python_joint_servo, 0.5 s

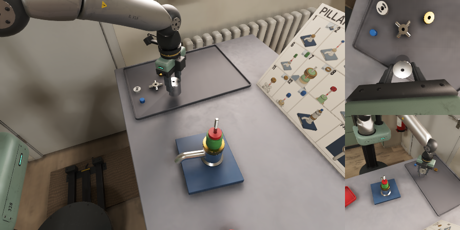R joints -15 54 10 67 -9 59 76, 657 229 70, 0 0 -100, 77 64 0, 48. Torso joints 482. Base. Camera 527 -292 530, 13 63 -76, 95 -31 -9
arm.servo_j([-0.263, 0.949, 0.172, 1.168, -0.161, 1.038, 1.322])
arm.gripper.move(0.048)
torso.move(0.482)
base.move(0.000, 0.000, 0.000)

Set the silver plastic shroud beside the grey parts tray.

arm.servo_j([-0.265, 0.973, 0.167, 1.171, -0.162, 1.011, 1.323])
arm.gripper.move(0.038)
